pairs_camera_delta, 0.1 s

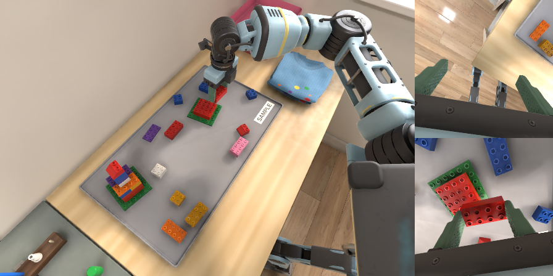R 37 -156 750, -4 50 87, 60 -68 42, 62. L -42 294 297, -4 51 86, 24 -83 50, 110. Base. Camera 1431, 4 -51 -86

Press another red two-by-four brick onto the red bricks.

R: position x=-21 y=+27 z=-3 rotation rx=+0.2 ry=-4.9 rz=-8.1 grip=-10 | L: position x=+0 y=+0 z=+0 | base forward=+0 left=+0 turn_left=+0.0
